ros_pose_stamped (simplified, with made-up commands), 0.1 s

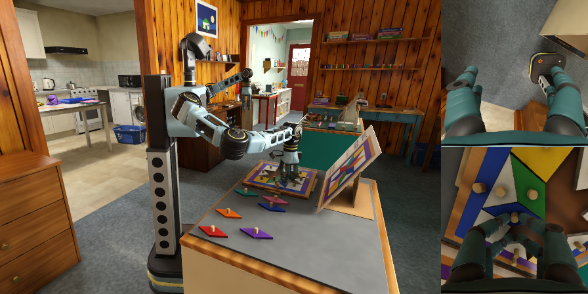R 519 -212 39, 1 -1 -100, -18 98 -1, 11, tips 19 -13 131, 19 14 131, -19 9 129, -19 -8 128. L 355 450 260, 0 0 -100, 0 -100 0, 112, tips 19 66 131, 19 -66 131, -19 -66 131, -19 66 131. Base. Camera 274 -1193 504, -6 95 -31, 100 6 0
right_pose: {position: {x: 0.5186, y: -0.2124, z: 0.0395}, orientation: {x: -0.092, y: 0.996, z: -0.006, w: 0.003}}
right_gripper: {position: 0.0114}
right_thumb: {thumb_x: 0.0186, thumb_y: -0.0134, thumb_z: 0.1311}
right_index: {index_x: 0.0186, index_y: 0.0142, index_z: 0.1313}
right_middle: {middle_x: -0.0186, middle_y: 0.0088, middle_z: 0.1287}
right_ring: {ring_x: -0.0186, ring_y: -0.0076, ring_z: 0.1283}
left_pose: {position: {x: 0.3550, y: 0.4503, z: 0.2600}, orientation: {x: 1.000, y: 0.000, z: -0.001, w: 0.000}}
left_gripper: {position: 0.1117}
left_thumb: {thumb_x: 0.0186, thumb_y: 0.0661, thumb_z: 0.1311}
left_index: {index_x: 0.0186, index_y: -0.0661, index_z: 0.1310}
left_middle: {middle_x: -0.0186, middle_y: -0.0661, middle_z: 0.1310}
left_ring: {ring_x: -0.0186, ring_y: 0.0661, ring_z: 0.1310}
base: {forward: 0.0000, left: 0.0000, turn_left: 0.000}

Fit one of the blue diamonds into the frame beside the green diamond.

right_pose: {position: {x: 0.5187, y: -0.2125, z: 0.0393}, orientation: {x: -0.092, y: 0.996, z: -0.006, w: 0.003}}
right_gripper: {position: 0.0226}
right_thumb: {thumb_x: 0.0186, thumb_y: -0.0195, thumb_z: 0.1311}
right_index: {index_x: 0.0186, index_y: 0.0188, index_z: 0.1313}
right_middle: {middle_x: -0.0186, middle_y: 0.0159, middle_z: 0.1307}
right_ring: {ring_x: -0.0186, ring_y: -0.0157, ring_z: 0.1303}
left_pose: {position: {x: 0.3552, y: 0.4502, z: 0.2600}, orientation: {x: 1.000, y: 0.000, z: -0.001, w: 0.000}}
base: {forward: 0.0001, left: 0.0000, turn_left: 0.000}
